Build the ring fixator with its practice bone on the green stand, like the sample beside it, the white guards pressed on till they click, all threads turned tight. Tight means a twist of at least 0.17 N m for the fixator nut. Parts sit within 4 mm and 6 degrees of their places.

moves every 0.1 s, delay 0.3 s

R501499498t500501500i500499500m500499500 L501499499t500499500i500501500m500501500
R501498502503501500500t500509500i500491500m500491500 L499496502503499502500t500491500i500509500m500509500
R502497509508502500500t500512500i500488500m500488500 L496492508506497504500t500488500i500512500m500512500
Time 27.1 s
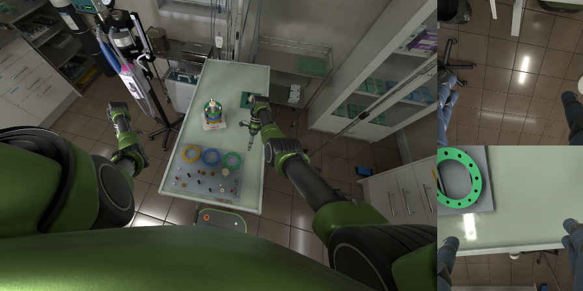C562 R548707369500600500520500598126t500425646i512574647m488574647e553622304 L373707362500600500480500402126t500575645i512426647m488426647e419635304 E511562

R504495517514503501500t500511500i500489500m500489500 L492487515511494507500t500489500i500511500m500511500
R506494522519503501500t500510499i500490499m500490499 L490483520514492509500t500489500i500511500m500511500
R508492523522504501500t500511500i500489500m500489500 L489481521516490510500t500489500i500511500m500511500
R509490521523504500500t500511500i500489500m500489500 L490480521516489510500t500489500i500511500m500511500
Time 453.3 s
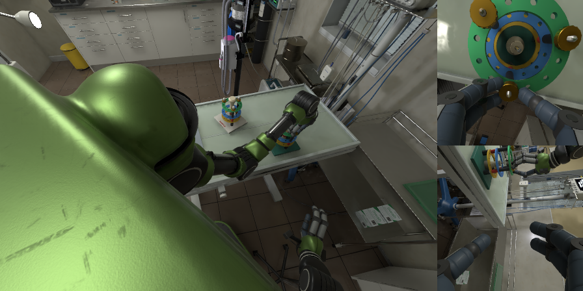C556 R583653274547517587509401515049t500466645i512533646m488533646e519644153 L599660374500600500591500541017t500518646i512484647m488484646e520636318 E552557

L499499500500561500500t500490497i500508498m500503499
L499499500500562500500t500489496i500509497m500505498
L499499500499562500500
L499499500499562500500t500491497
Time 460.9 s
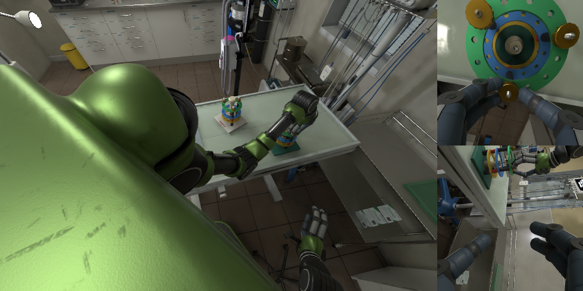C556 R583653274547517587509401515049t500466645i512533646m488533646e519644153 L600660374500600500591500540017t500518646i512484647m488484647e520636318 E552557

L499500499500556500500t500491497i500507497
L499499499500561499500t500493498i500505498m500503499
L499499499500562499500t500493498
L499499500499562500500t500494498
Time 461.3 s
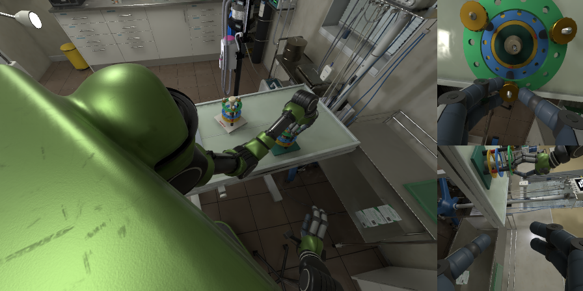C556 R583653274547517587509401515049t500466645i512533646m488533646e519644153 L599660374499600500599501513015t500517645i512485647m488486646e520634321 E552557

L499499500499562500500t500493498m500505499
L499499500499558500500t500494499m500504499
L500498499499543499500t500498500i500502500m500501500
L500498499500526499500t500501500i500499500m500499500
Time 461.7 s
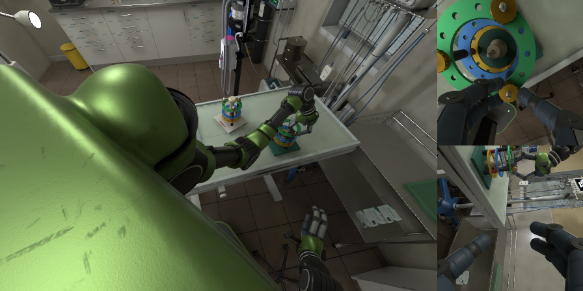C556 R583653274547517587508401515049t500466645i512533646m488533646e519644153 L599660373499600501581501442015t500517645i512485646m488485646e525626328 E552557

L500499499500511500500t500502500i500498500m500498500
L499499500500500500500t500504500i500497500m500497500
L499499500500480500500t500504500i500496500m500495500
L499499500500459500500t500506500i500493500m500492500
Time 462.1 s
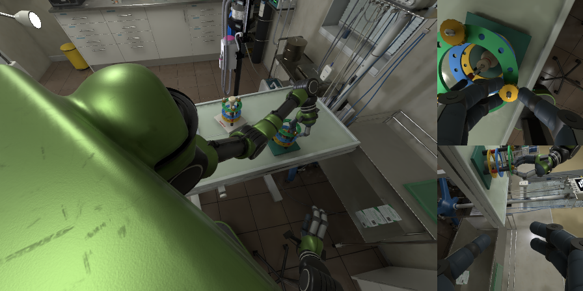C556 R583653273547517587509401515049t500466645i512533646m488533646e519644153 L599660373500600500545500411017t500518646i512484647m488484647e529620332 E552557

L499500499500445500500
L499499499500439500500i500496500m500496500
L499499499501439500500
L499499499501438500500t500495500i500505500m500505500
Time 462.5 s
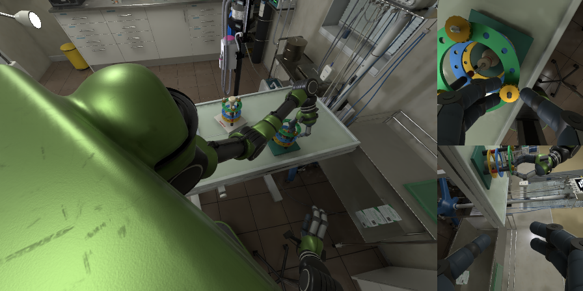C556 R583653273547517587509401515049t500466645i512533646m488533646e519644153 L599660374500600500561500421025t500522646i512480647m488480647e526623330 E552557

L500499499501439499500m500506500
L500499499501442499500t500495500i500506500
L500499499501457499500t500495500i500506500m500506500
L500499499500474499500t500494500i500506500m500506500
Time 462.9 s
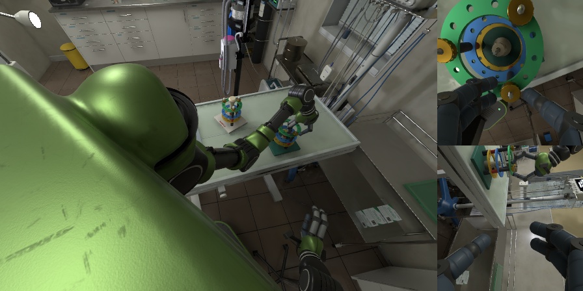C556 R583653273547517587508401515049t500466645i512533646m488533646e519644153 L599660374499600500599501483031t500524646i512477647m488477647e521633323 E552557

L499499499500489500500i500506500m500506500
L499500499500500500500t500498499i500501499m500502499
L499500499500520500500t500496498i500503498m500503498
L499500499500541500500t500492496i500506497m500505497
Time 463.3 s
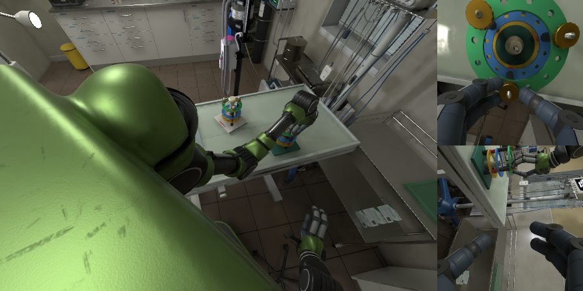C556 R583653274547517587509401515049t500466645i512533646m488533646e519644153 L599660374500600500592500540017t500518646i512484647m488484647e520636318 E552557

L499499499500555500500t500490496i500507497m500506497
L499499500500560500500i500507498m500506498
L499499500500562500500
L499498500499562500500t500492497
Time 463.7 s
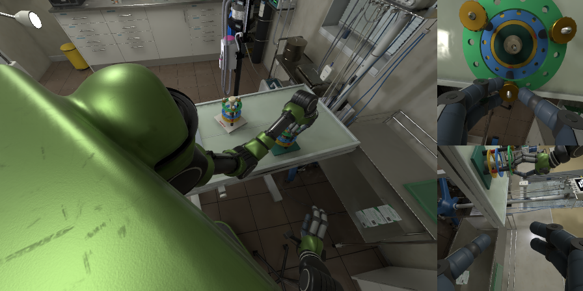C556 R583653274547517587509401515049t500466645i512533646m488533646e519644153 L599660374499600500599500513016t500517645i512485646m488485646e520635321 E552557

L499498499499562500500
L499498499499559500500t500494498i500505498m500505499
L499498499499544499500t500498499i500502499m500502499
L499498499499526499500t500501500i500499500m500499500
